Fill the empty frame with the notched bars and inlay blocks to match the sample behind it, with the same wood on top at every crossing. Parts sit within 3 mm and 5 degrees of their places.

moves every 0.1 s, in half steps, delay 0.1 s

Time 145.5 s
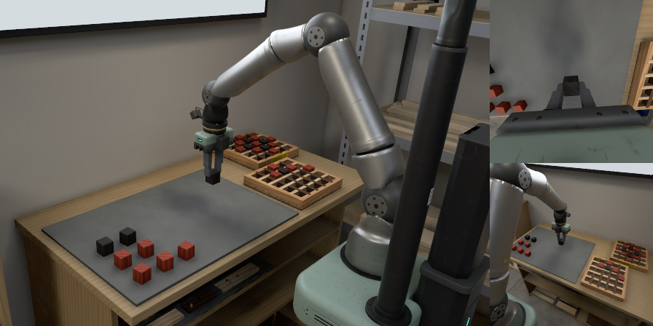C524 R486653566500600500567500574030e544544518

R585496570
R586498572
R583498572
R582498570500498500500
R585500570
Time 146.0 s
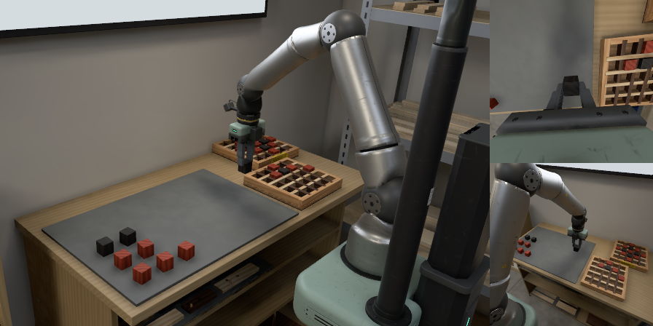C524 R509652586500600500567500574030e553543525

R585504570
R583504572
R583506572501500499500
R583508572
R583512569
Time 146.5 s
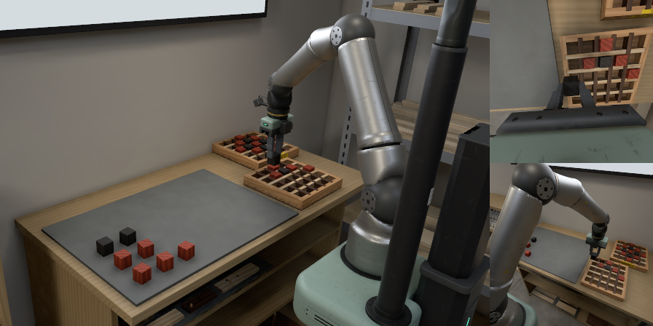C524 R530653604500600500567500575030e560546532

R583514569
R579516565
R569520558
R554526547
R541534535
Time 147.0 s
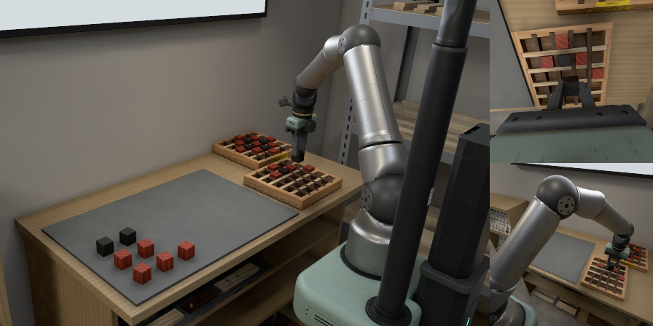C524 R552658622500600500567500575030e568554546

R523538519
R507536507
R500526500
R500518500
R500508500
